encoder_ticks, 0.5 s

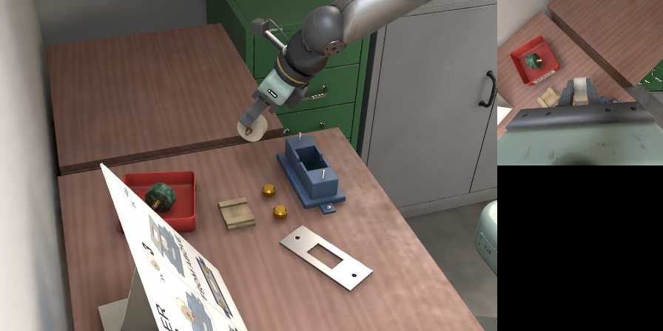R joints 57 13 37 112 -34 28 -137, 534 -251 134, 45 -34 -83, -63 -78 -3, 23. Torso joints 362. Camera 807 679 774, -22 -76 -61, -96 28 0
2693,2192,2468,3322,1658,2366,490,23,362

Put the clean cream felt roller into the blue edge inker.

2514,2126,2388,3388,1514,2641,1081,1,362
